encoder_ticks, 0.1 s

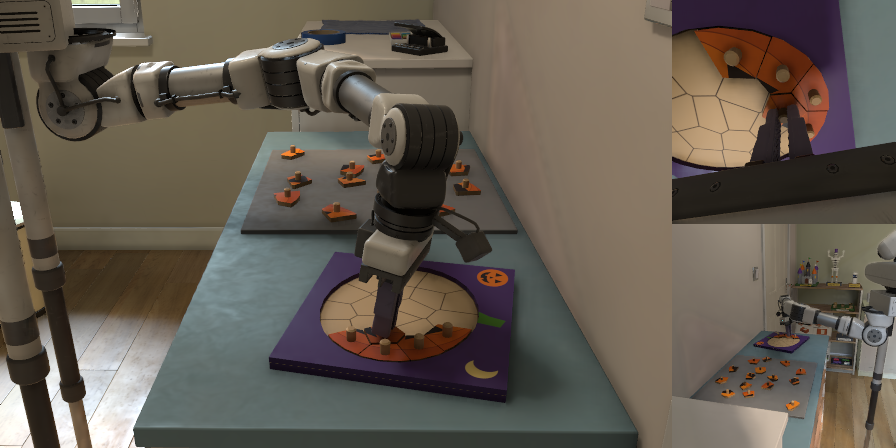R joints 23 99 96 65 72 94 -50, 576 -509 817, -12 9 -99, -62 -79 0, 10. Torso joints 506. Base. Camera 342 -1174 1229, 24 89 -38, 96 -26 -1
2310,3178,3143,2792,2870,3117,1481,10,506,0,0,2048

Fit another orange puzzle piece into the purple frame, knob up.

2309,3177,3144,2794,2871,3115,1480,0,506,0,0,2048
